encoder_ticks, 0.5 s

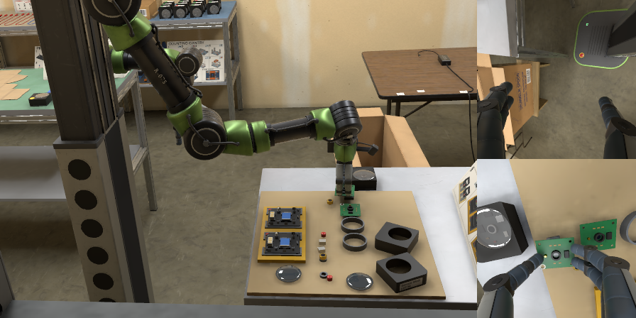R joints -15 19 76 37 -80 109, 576 -21 980, 1 0 -100, -10 -99 0, 41, tips 0 -29 145, 12 30 146, -12 30 146. L joints 0 -57 145 0 -108 0, 137 221 1031, 34 0 -94, -94 0 -34, 126, tips 0 75 145, 12 -74 147, -12 -74 147. Torso joints 811. Base. Camera 489 -1396 1762, -13 88 -45, 99 11 -6
1879,2266,2911,2474,1132,3289,41,0,-29,145,12,30,146,-12,30,146,2051,1402,3693,2048,818,2043,126,0,75,145,12,-74,147,-12,-74,147,811,0,0,2048

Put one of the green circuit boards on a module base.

1968,2089,3180,2502,975,3242,26,0,-25,145,12,26,146,-12,26,146,2052,1402,3693,2048,818,2042,126,0,75,145,12,-74,147,-12,-74,147,811,0,0,2048
